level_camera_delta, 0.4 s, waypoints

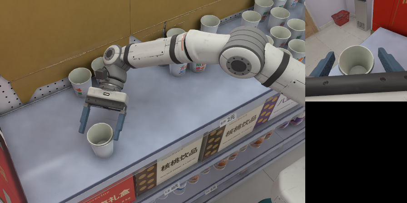R -150 733 484, -21 42 -88, -97 1 24, 90. Camera 833, 0 78 63, 100 0 0

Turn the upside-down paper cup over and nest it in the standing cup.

R502488509500500500502
